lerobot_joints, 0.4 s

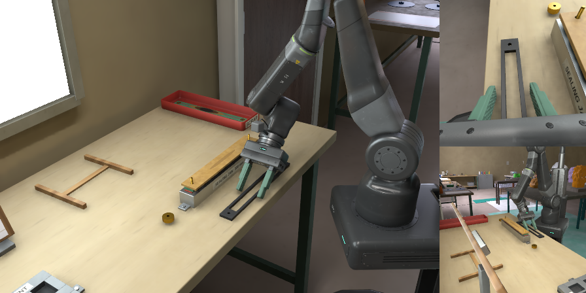R joints 27 32 114 67 51 45, 401 -23 16, 40 60 -69, 83 -56 0, 52. Torso joints 410. Base. Camera 458 975 705, 2 -87 -49, -100 0 -3
{"j1.pos": 26.7, "j2.pos": 31.9, "j3.pos": 114.4, "j4.pos": 66.7, "j5.pos": 51.0, "j6.pos": 45.3, "grip.pos": 47, "t1.pos": 409.9, "forward.pos": 0.0, "left.pos": 0.0, "turn_left.pos": 0.0}

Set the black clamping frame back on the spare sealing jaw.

{"j1.pos": 26.8, "j2.pos": 32.0, "j3.pos": 114.5, "j4.pos": 67.0, "j5.pos": 50.9, "j6.pos": 44.8, "grip.pos": 23, "t1.pos": 409.8, "forward.pos": 0.0, "left.pos": 0.0, "turn_left.pos": 0.0}
